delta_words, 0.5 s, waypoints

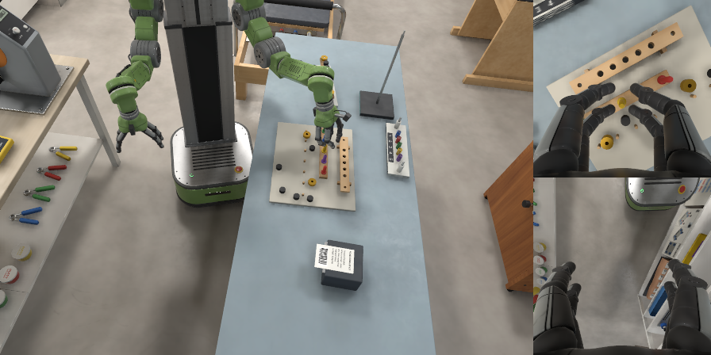R -402 1081 901, 0 100 0, 98 0 18, 126, tips 18 -74 147, 18 74 147, -18 74 147, -18 -74 147. L 282 1051 915, 28 94 -20, -58 0 -81, 20, tips 18 18 147, 18 -17 146, -18 -18 147, -18 18 147. Base. Camera 1143, 4 82 58, 100 -5 0

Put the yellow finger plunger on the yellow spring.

R right 0i500500500m500500500r500500500 L down 30 open 1t500500500i500500500m500500500r500500500
